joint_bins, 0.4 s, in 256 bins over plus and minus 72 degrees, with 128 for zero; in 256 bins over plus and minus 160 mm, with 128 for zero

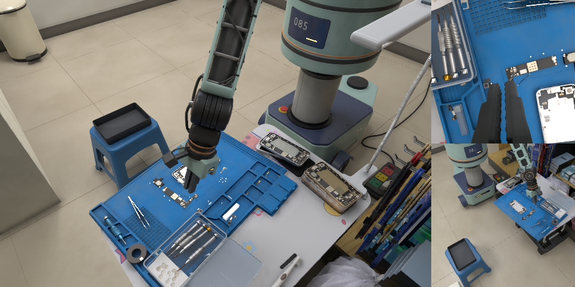R joints -10 83 6 65 -37 13 -141, 738 149 484, 36 2 -93, 10 -100 2, 5. Torso joints 14. Camera 945 521 1083, -44 -55 -71, -77 63 -1

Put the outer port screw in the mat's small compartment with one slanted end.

138 141 142 107 132 161 105 24 129
